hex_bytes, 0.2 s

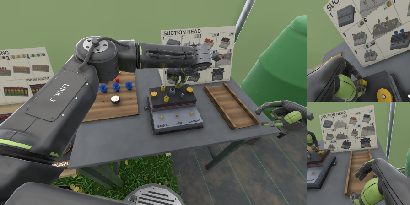R 418 405 275, -71 70 9, 10 -2 99, 37, tips 15 21 124, 23 73 125, 7 73 125, -10 40 66, -21 39 59. L 113 402 467, -1 100 1, 41 1 -91, 4, tips 16 -32 124, 17 -58 125, 7 -45 63, -10 -42 56, -22 -42 51. Base. Head 10 49. Camera 509, 0 75 66, 100 0 0

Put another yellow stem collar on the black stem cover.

8008008008008008009D1800800800800800800800800800800800800800800800801802836800800800FFF800800800800800800800800800800800800800800800800800800800800
